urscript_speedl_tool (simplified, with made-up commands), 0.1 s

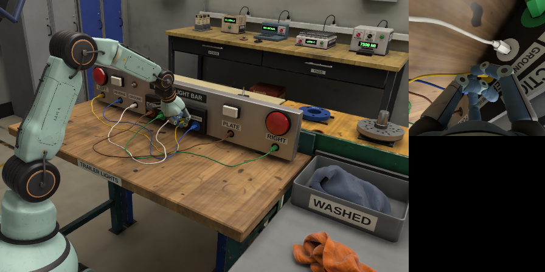R -77 577 1352, 26 88 39, 50 -47 73, 15, tips 0 27 101, 6 -7 135, -9 -5 137. Base. Camera 1485, 2 42 91, 100 -4 0

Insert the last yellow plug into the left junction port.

speedl(in_tool([0.001, -0.005, -0.002, 0.00, 0.00, 0.00]), a=5)
rq_move(254)
set_thumb([0.000, 0.000, 0.000])
set_index([0.000, 0.000, 0.000])
set_middle([0.000, 0.000, 0.000])
set_base([0.000, 0.000, 0.00])
